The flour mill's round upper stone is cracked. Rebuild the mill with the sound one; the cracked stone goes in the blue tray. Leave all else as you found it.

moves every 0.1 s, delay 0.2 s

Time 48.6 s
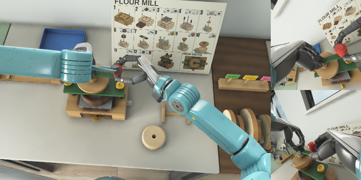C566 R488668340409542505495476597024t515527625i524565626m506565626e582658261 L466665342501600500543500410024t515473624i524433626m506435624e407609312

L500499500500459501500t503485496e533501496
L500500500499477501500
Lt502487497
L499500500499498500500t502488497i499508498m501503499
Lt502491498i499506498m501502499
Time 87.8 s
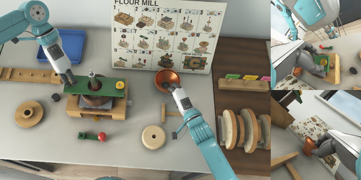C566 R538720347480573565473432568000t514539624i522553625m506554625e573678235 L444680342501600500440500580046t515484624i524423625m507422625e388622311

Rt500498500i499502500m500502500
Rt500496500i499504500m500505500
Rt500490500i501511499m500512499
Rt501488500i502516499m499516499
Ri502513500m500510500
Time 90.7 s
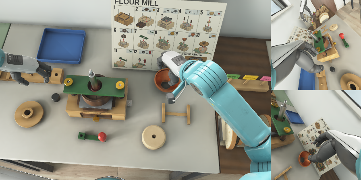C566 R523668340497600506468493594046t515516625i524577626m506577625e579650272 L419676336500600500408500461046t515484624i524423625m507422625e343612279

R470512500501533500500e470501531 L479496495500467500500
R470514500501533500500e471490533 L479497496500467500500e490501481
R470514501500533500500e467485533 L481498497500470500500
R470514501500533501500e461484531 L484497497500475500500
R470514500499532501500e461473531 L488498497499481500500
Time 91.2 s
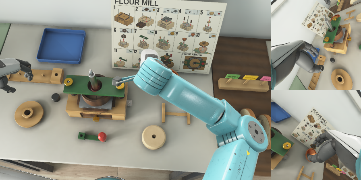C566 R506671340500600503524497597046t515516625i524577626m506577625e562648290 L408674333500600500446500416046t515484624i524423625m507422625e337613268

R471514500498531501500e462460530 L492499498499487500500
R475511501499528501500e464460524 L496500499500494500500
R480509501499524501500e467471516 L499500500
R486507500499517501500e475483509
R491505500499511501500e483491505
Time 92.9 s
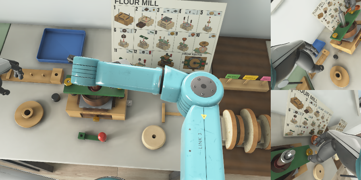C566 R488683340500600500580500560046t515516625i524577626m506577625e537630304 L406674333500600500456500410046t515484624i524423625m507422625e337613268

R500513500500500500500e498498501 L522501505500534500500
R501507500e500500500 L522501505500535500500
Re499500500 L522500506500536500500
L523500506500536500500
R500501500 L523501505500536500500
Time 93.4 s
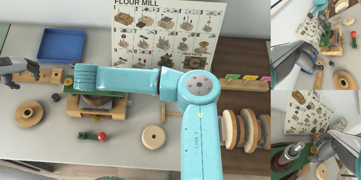C566 R488689340500600500580500559046t515516625i524577626m506577625e537629304 L416674336500600500413499450046t515484624i524423625m507422625e343610278

L523501505500536499500
L523501505500536499500
L524501505501536499500
L524501506501536500500
L523501506500536500500e543504529
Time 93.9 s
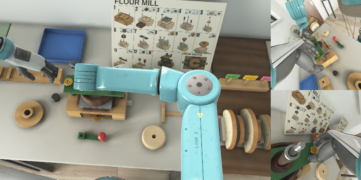C566 R488689340500600500580500559046t515516625i524577626m506577625e537629304 L429675339500600500401500513046t515484624i524423625m507422625e357615295

L523501505500536500500
L523501505501535500500
L521503505501533501500
L516509504500526501500
L511517503500517500500
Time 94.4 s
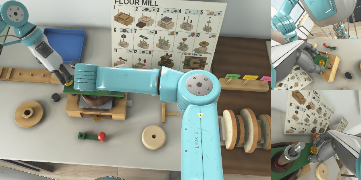C566 R488689340500600500580500559046t515516625i524577626m506577625e536629304 L440675342500600500428500570046t515484624i524423625m507422625e381618308

L505525501501508500500e515511504
L501529500e508511503
L500525500
Rt500504500i500496500m500497500 L500518500500500500500t500497500i500503500m500502500
Rt500510500i500491500m500492500 L500509501t500492500i500509500m500508500
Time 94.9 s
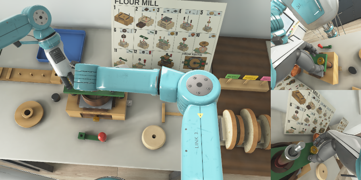C566 R488689340500600500580500560046t515516625i524577626m506577625e537629304 L443687342500600500440500580046t515484624i524423625m507422625e390624311

Rt500512500i500488500m500488500 Lt500488500i500512500m500512500
Rt501518496i499491498m500492498 L500500500t500496500i500502500m500501500
Rt500500499i500497500m500499500 Lt501482496i499509498m499508498
Rt500501499i500499500m500499500 Lt500498500i500501500m500504500
Rt501516496i499491498m500492498 Lt501493498i499505499m500505499
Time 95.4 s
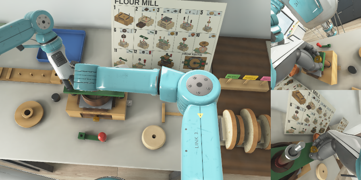C566 R488689339500600500580500560025t515527624i524566625m506567624e536629304 L443689342500600500440500580027t515473624i524432625m506430625e390626311

Rt504533488i498483495m499484494 Lt502477492i498513496m500510496
Rt506544479i497478492m499480491 Lt503471488i498516494m499512494
Rt505539482i497481493m499484492 Lt502474490i498514496m499510496
Rt504534486i497484494m500486494 Li498515496m500511496
Rt504527490i497487496m500489496 Lt502475491i498514496
Rt503520494i498491497m500493497 Lt502478492i498513496m500510497
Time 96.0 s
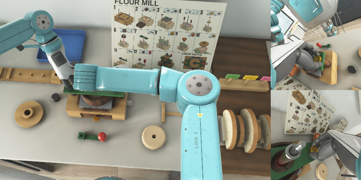C566 R488689339500600500580500560020t514528624i525563625m506564624e536629304 L443689342500600500440500580021t516470623i524435625m506434624e390626311

Rt502514496i498494498m500495498 Lt501481494i498511497m500508498
Rt502511498i499495499m500497499 Lt501485495i499509497m500506498
Rt501508498i499497499m500498499 Lt501488497i499508498m500505498
Rt501507499m500499500 L501499500t500490497i499507498m500504498
Rt501505499i499498499 Lt500490498i499506499m500503499
Rt501507499 Lt500489497
Rt501509498i499497499m500498499 Lt501486496i499508498m500505498
Rt502511497i499495499m500497499
Rt502512497m500496499 Lm500506498
R500500500500491500500t502513497i499494499e506490500 L501499500500491500500i499509498
R500500500500475500500t502514496m500495498e516479499 L501500501500475500500
R501500501500459500500 L500500501500459500500
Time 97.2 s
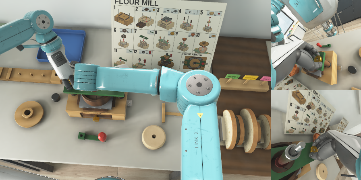C566 R488689340500600500580500561023t515527624i524564625m506565625e537628304 L443689342500600500439500579022t516472624i524435625m506434625e389625310

R501500501500449500500t500512497m500496499 L500499500500449500500e452489484
R500500501500446500500t500511497i499495498m500497499 L500499501500447500500t501488497i498507498m500504499
R500499500500448500500m500498499 L500500501500449500500t502487497i498508498m500505499
R500499500500453500500m500498499e537497483 L500500501501454499500e479473488
R501500501500464501500t499512497m500497499 L501500501501464499500t502485496
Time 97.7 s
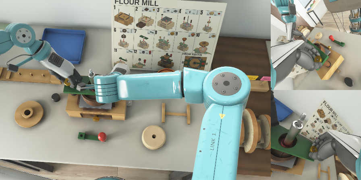C566 R488689339501600500514500599022t516527624i524564625m506564625e556619299 L443689342499600500401499513022t515472624i525435626m507434625e368619303

R501500501500474501500t500517495i499491498m500493498 L501500501500474499500t501487497
R500499501500479501500t500520494i499489497m500492497 L501500501499479499500t501489498i498507498m500503499e509471500
R500500501500480500500 L501500502500481500500t501491498i498505498m500502499
R500500501500480500500t500519494i499490497 L500500501500481500500t502493499i499504499m500501500e516469501
R500500501499479500500t500516496i498492498m500494498 L500500500499479500500t502495499i499503499m499500500e505490500
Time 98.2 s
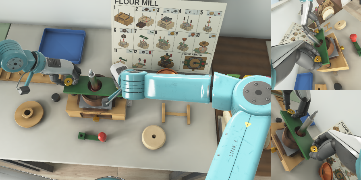C566 R488689339500600500460500591022t516528624i524564625m506565625e565618294 L443689342500600500409500459022t515472624i524436626m507435625e369603301

R500500500499476500500t499515496m500495498 L500501500499475500500e491514499
R500500500500473500500t499514496i498493498 L500501501500472500500i499503499
R501500500500471500500t499512497i499494499m500496499 L500500502501470500500t502494498
R500500501500475501500t500511498e495487502 L500500502500468500500t502491498i499504499m501502499
R500500501500486501500t500510498e493487503 L500500502500464500500t502489498i499506499m501503499
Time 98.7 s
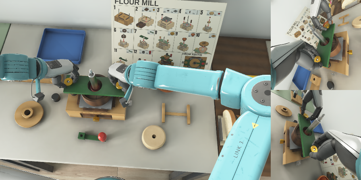C566 R488689339501600500425501566022t515528624i524565625m507565625e566613293 L443689342500600499434499425023t515473625i524435625m506434625e367607301

Rt500509498i499495499m500497499 L500500501501461500500t502485496i499508498m500505498
Rt499507498i499496499m500498499 L500499501501469500500t502482495i499509498m500506498
Rt499505499i499497499m500499500 L500500501500485500500t502485496i499508498m500505499e510501505
Rt499504499i500498499 L500500501500496500500t502488497i498506498m500503499
Rm500499500 Lt502491497i498505498m500502499
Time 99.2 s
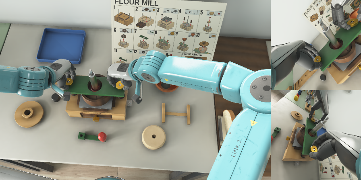C566 R488689339500600500415500552023t515527624i524565626m507565625e565610294 L443689342500600500485500401022t515472624i524436626m506435625e373612305

Rt499504499 Lt502493499i499504499m500501500
Rt499503500 Lt502495499i499503499m500500499
Rt500501500i500499500m500499500 Lt502490498i499504499m500501500
Rt500499500i500501500m500501500 L500500501t502487497i499505499m500503499
R500500500t500499500i500502500m500502500
Rt500498500i500502500m500503500 Li499506498
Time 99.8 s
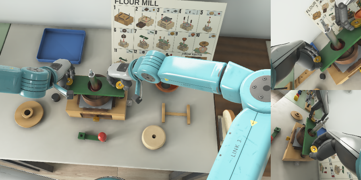C566 R488689339500600500415500552026t515525625i525567626m507567625e565610294 L443689342500600500486500401023t515473624i524435626m507435625e373611305

Rt500497500i500503500m500503500 Lt502490497i499505498m500502499
Rt500494500i499507500m500506500 Lt502491498i499504499
Rt500491500i499510500m500509500 Lt502492498m500501500
Rt500493500 Lt502487497i499505499m500502499
Lt502485496i499507498m500503499
Ri500501500 Lt502486496i499506498
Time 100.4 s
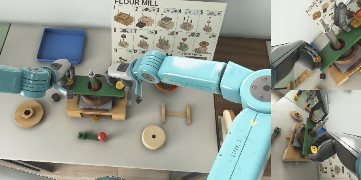C566 R488689339500600500415500552044t515517625i524576626m507576626e565610294 L443689342500600500486500401023t516473624i524435626m507435625e373611305

Lt502488497
hold
Lt502487497
R500499501500501500500 Lt502486496
R500496501500504500500 Lt502485496i499507498m500504499
R500492500500508500500 Lt502486497
R500487500500513500500
R501483500500517500500
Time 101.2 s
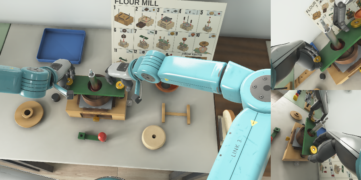C566 R488688340500600500417500555046t515516625i524578626m507577626e565608293 L443689342500600500486500401022t516473624i524436625m507435625e373612305

R505477499502519503500 Lt502488497i499506499m500502499
R512473497504517507500 Lt501490497i499505499
R522473494507508514500 Lt501492498i499504499m500501500
R529476492509500518500 Lt501493498i499503499
R529480491510496517500 Lm500501500
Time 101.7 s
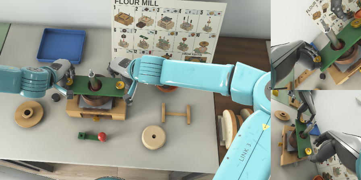C566 R491677339493600505436492576046t515516625i524578626m507577626e574605286 L443689342500600500486500401023t516473624i524436626m507435625e373611305

R524483492509496514500 Lt501492498
R516488495506498510500 Lt502489497i499504499
R510492498503499507500 Lt502486497i499506499m500503499
R505497500 Lt502485496i499506498m500504498
Lt502484496i499507498
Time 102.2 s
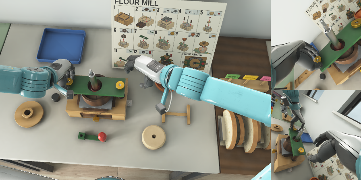C566 R503667336468593518438465570046t515516625i524577626m507577626e589610269 L443689342500600500486500401023t516473624i524435625m507435625e373612305

R500501500500500500500 Lt502487497i499506498
Lm500503499
hold
hold
hold
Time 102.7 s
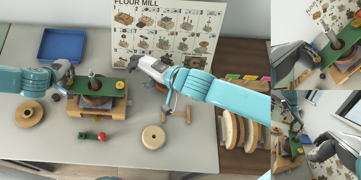C566 R503667336466592518438464570046t515516625i524577626m507577626e590610269 L443689342500600500486500401023t516473624i524436625m507435625e373612305

R499499500498501502500 Lt501488497i499505499m500502499
R497498498495503505500
R495497497491505509500e500497500
R493496496487507513500e500496500
R491493495483509516500e499499501
R489492494480512519500e501501499 Lt502489498
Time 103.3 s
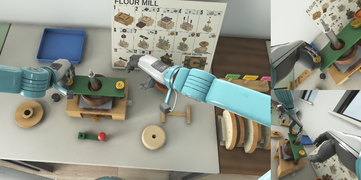C566 R501665334456589510448466578046t515516625i524577626m507577626e590609269 L443689342500600500486500401023t515473624i524436626m507435625e374611305

R488488495476514523500
R488485496473515526500 Li499504499
R489482499470517528500 Lt501490498m500501500
R490481501466519531500 Lt501491498
R491478505463521533500e500500500 Lt501492498i500503499e500500501
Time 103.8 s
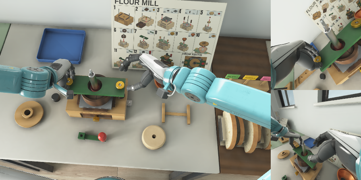C566 R494658331423563489480492598047t515516625i524577626m507577626e590609269 L443689342500600500486500401023t516473625i524436626m507435625e373611305

R494477508460522535500e499497501 Lt501493498m500501500e500500501
R497477512458523537500e499497501 Lt501494499
R503479516456524539500e500501499
R507481520454525541500 Lt501489497i499504499
R512487522452526542500 Lt501488497m500502499
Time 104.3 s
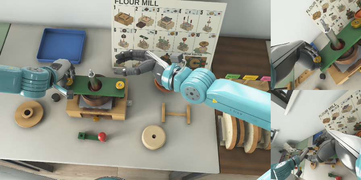C566 R491643336400498503501560580047t515516625i524577626m507577626e590609269 L443689342500600500486500401024t516474625i524436625m507435625e374611305

R515492523451526542500 Lt501490497
R518498523450526543500 Lt501491498
R521505521450527544500 Lt501490498
R522512518450527544500 Lt502486496i499506498m499503499
R521518513451527543500 Lt502484496
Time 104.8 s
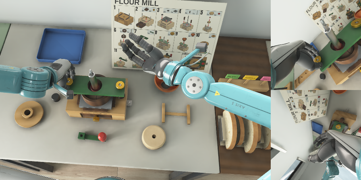C566 R500639350436464568460591511047t515516625i524577626m507577626e590610269 L443689342500600500486500401023t516473624i524436625m507435625e374611305

R519522508451527542500
R517525503452528541500
R514526499454528540500 Lm500504499
R510527494456527539500 Lt502486496
R507526490459527537500
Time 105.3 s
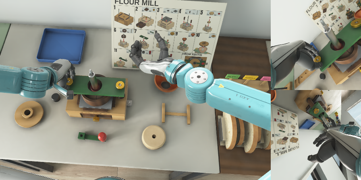C566 R512652355492518598406532487047t515516625i524577626m507577626e590610269 L443689342500600500486500401022t516472624i524436625m506435625e374611305

R504524487461526534500
R501521485463525531500 Lt501487497m500503499
R499518484465523529500e500498501
R497515484468522526500e500498501
R496512485472520523500e500499501 Lt501488497i499505499m500502499
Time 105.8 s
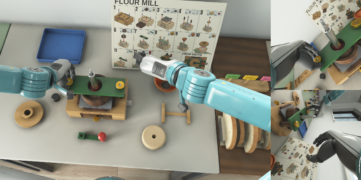C566 R514666347502578562407478531047t515516625i524577626m507577626e590612268 L443689342500600500486500401022t516473624i524436625m506435625e374611305

R495510486475518520500
R496507488478515516500 Lt501489497
R496505489481513513500
R496504492485510510500
R497503494490508508500
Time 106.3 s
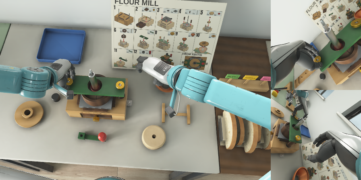C566 R511672338486596524432473568047t515516625i524577626m507577626e590612268 L444689342500600500486500401023t515473624i524436625m506435625e374611305

R498501497494505505500 Lt501487497
R499500498497502502500
R500500500 Lt502486496
Lt502488497
hold
